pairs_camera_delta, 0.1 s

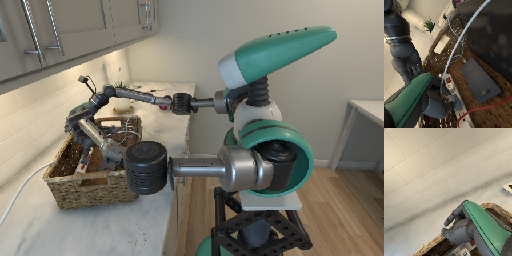R -494 4 856, -25 85 -46, -84 4 54, 0, tips 15 37 124, 16 56 126, 6 44 74, -10 40 66, -22 39 59. L -415 97 844, -31 86 40, 20 47 -86, 2, tips 15 -35 124, 16 -59 125, 7 -45 62, -10 -43 56, -22 -42 51. Base. Camera 1494, 1 -88 -47

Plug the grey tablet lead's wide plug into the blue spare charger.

R: position x=-1 y=+1 z=+0 rotation rx=+0.0 ry=+0.0 rz=-0.1 thumb thumb_x=+0 thumb_y=+0 thumb_z=+0 index index_x=+1 index_y=+0 index_z=-1 middle middle_x=+0 middle_y=+0 middle_z=+0 ring ring_x=+0 ring_y=+0 ring_z=+0 little little_x=+0 little_y=+0 little_z=+0 | L: position x=-2 y=+5 z=+2 grip=-2 thumb thumb_x=+4 thumb_y=-28 thumb_z=-12 index index_x=+5 index_y=+28 index_z=-15 middle middle_x=+0 middle_y=+0 middle_z=+0 ring ring_x=+0 ring_y=+0 ring_z=+0 little little_x=+0 little_y=+0 little_z=+0 | base forward=+0 left=+0 turn_left=+0.0
